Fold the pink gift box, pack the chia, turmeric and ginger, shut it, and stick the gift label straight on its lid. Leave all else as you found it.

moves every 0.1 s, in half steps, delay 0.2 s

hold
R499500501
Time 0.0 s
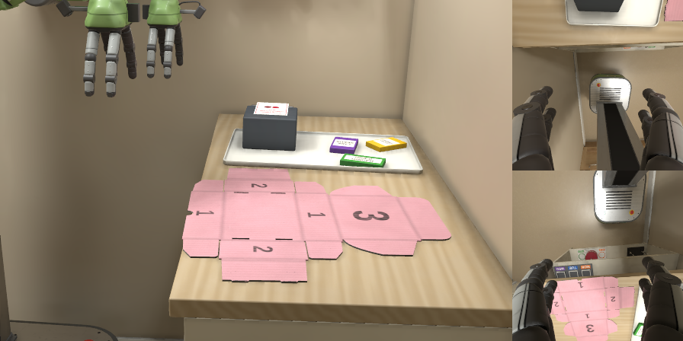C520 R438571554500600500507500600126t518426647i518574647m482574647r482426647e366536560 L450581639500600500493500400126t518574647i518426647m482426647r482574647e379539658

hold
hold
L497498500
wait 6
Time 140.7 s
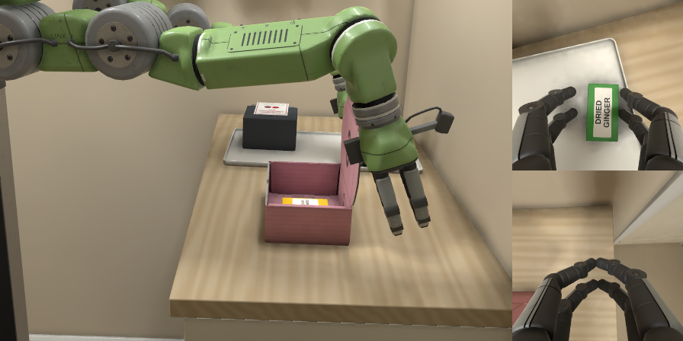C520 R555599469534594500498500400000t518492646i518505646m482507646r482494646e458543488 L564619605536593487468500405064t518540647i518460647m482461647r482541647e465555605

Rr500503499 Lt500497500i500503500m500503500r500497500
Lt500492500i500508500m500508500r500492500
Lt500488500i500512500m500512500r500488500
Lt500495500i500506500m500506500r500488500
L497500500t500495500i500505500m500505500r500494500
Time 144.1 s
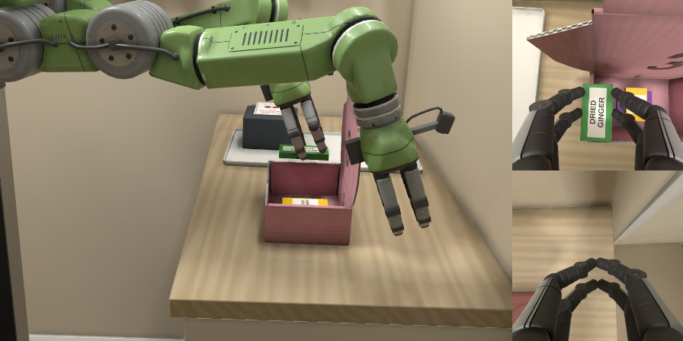C520 R555599469534594499498500400000t518492646i518505646m482506646r482493646e458542488 L527599551538593499497500400037t518527647i518474647m482469647r482530647e437556587

L496498434m500521494
L498498476r500481495
Rr500504499 Lm500522494
Lr500480494
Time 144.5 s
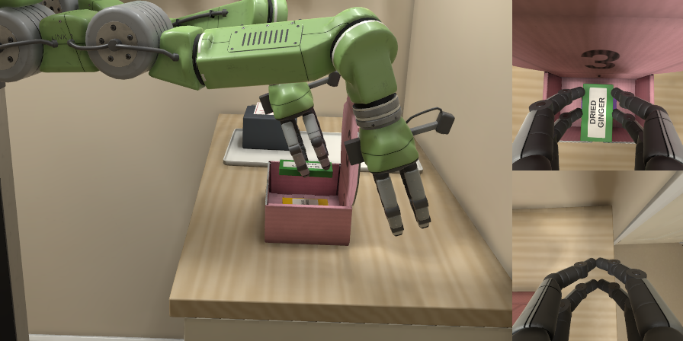C520 R555599469534594500498500400000t518492646i518505646m482506646r482493646e458542488 L527599530538593499497500400038t518527647i518474647m482470647r482530647e443553577

Lm500523494
Lm500523493r500479494
L499502501
L501522501m500524493r500478493
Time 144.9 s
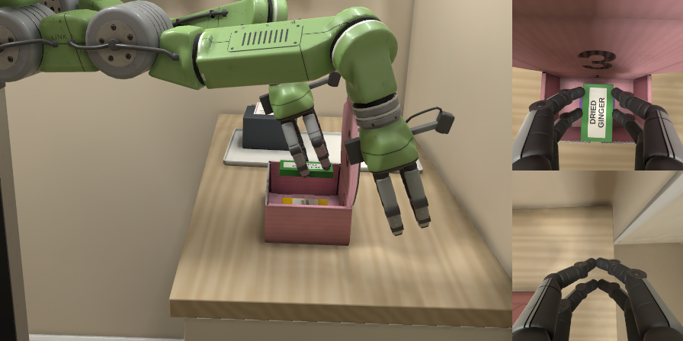C520 R555599469534594500498500400000t518492646i518505646m482506646r482493646e458542488 L527599530538593498497500400038t518527647i518474647m482470647r482530647e443553577

L503544503r500477493
L503554503m500525493
L501548501m500525492
L500538503m500526492r500476493
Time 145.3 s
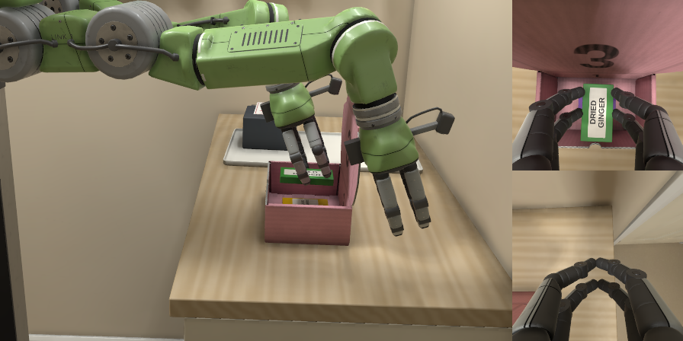C520 R555599469534594500498500400000t518492646i518505646m482506646r482493646e458542488 L527603530537593499497500400038t518527647i518474647m482470647r482530647e443555578

L499530501t500503500i500497500m500523493r500478493
L499516501t500508500i500491500m500518494r500484494
Lt500513500i500486500m500511496r500491496
Lt500511500i500488500m500508497r500493497
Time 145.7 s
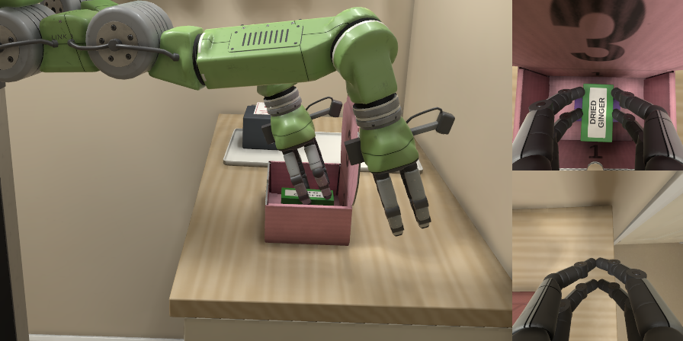C520 R555599469534594500498500400000t518492646i518505646m482506646r482493646e458542488 L528612530537593498497500400039t518528647i518473647m482470647r482530647e443557578

Lt500507500m500505497r500495498
Lm500503498r500496498
Lm500501499r500498499
Lm500499500r500500499
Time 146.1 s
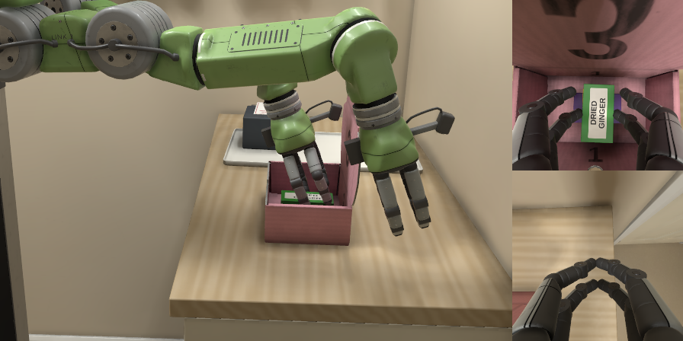C520 R555599469534594500498500400000t518492646i518505646m482506646r482493646e458542488 L528613530538593498496500400065t518541647i518460647m482470645r482532645e443558578

Lm500497500r500501500
Lm500496501r500503501
Lm500494501r500505501
Rr500503498 Lm500493501r500507501
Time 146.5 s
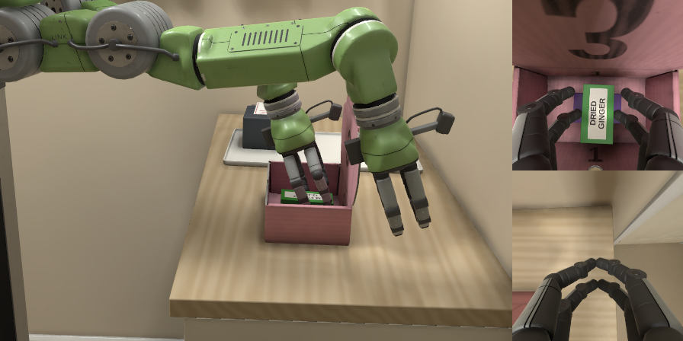C520 R555599469534594500498500400000t518492646i518505646m482506646r482493646e458542488 L528613530538593498496500400067t518541647i518459647m482468645r482533645e443558578

Lm500494501r500506501
Lm500496501
Lr500502500
hold
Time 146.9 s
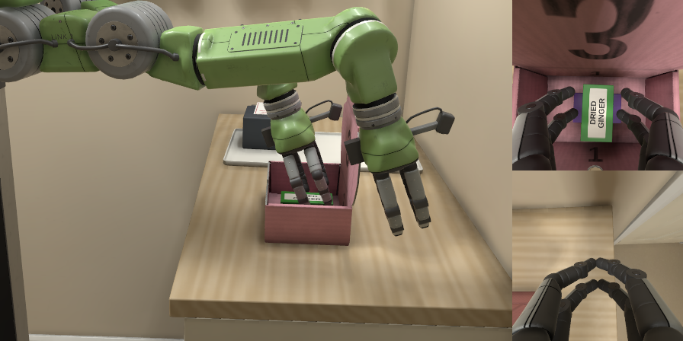C520 R555599469534594500498500400000t518492646i518505646m482506646r482493646e458542488 L528613530538593498496500400067t518542647i518459647m482461646r482539646e443558578

Lm500499500r500501500
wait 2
R465498503504502496500e463522504 L493456502t500495500i500505500m500505500r500495500
R429498503505504491500e424538509 L487414502503504500500t500489500i500511500m500511500r500489500e499478499
R410498503507506490500 L483386503506514500500t500488500i500512500m500512500r500488500
R408496505508506488500e407536515 L483384506508524500500t500488500i500512500m500512500r500488500
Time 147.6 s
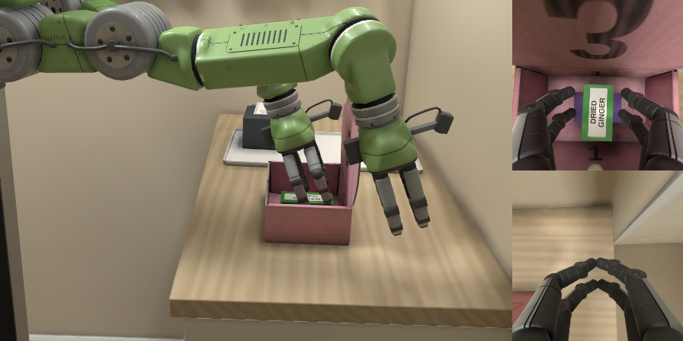C520 R553599469535594500497501400000t518492646i518505646m482506646r482493646e456544488 L528610530537593498497500400065t518540647i518460647m482459647r482541646e442557578

R412496503510506490500e413540515 L486384506511530500500t500489500i500512500m500512500r500488500
R420500504508504491500 L489386506513536501500t500496499i500505499m500506499r500495499
R451500503 L496398499517544502500t500498500i500501500m500502500r500499500
R480500504501502499500 L500412492520554502500t500499500i500501500m500501500r500499500
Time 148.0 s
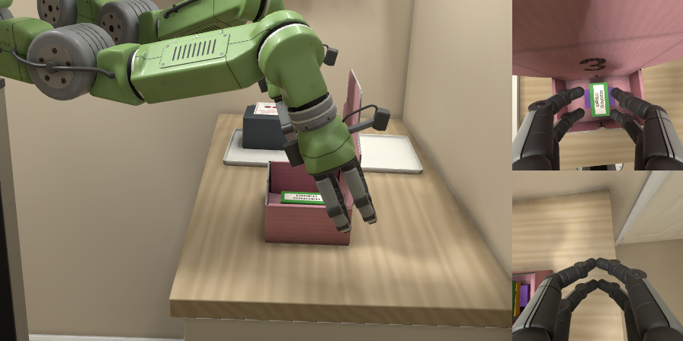C520 R535598469543590504493507400000t518492646i518505646m482506646r482493646e436552491 L525587531538592498482505402035t518525647i518474647m482474647r482526646e442550578

L503430479523564502500t500495499i500506499m500507499r500494499
R499500501r500504499 L506442473524570500500t500498500i500502500m500502500r500499500
L507446469524572500500t500498500i500502500m500503500r500498500
L510450468524570500500t500501501i500500501m500499501r500500501
